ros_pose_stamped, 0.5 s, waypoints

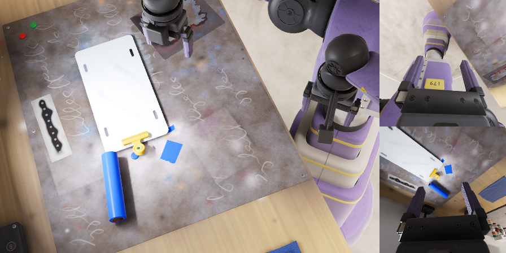R 228 -349 273, 0 0 -100, 0 100 0, 68. L 224 -38 222, 0 0 -100, 0 -100 0, 68. Camera 716 -23 1053, -39 -25 -89, -42 90 -7
right_pose: {position: {x: 0.2279, y: -0.3488, z: 0.2734}, orientation: {x: 0.000, y: -1.000, z: -0.001, w: 0.001}}
right_gripper: {position: 0.0680}
left_pose: {position: {x: 0.2239, y: -0.0376, z: 0.2218}, orientation: {x: -1.000, y: 0.000, z: 0.001, w: 0.001}}
left_gripper: {position: 0.0680}

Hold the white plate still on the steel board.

right_pose: {position: {x: 0.2478, y: -0.3548, z: 0.2672}, orientation: {x: 0.103, y: -0.995, z: -0.011, w: -0.013}}
right_gripper: {position: 0.0000}
left_pose: {position: {x: 0.2317, y: -0.0815, z: 0.2256}, orientation: {x: -0.989, y: -0.003, z: -0.003, w: -0.145}}
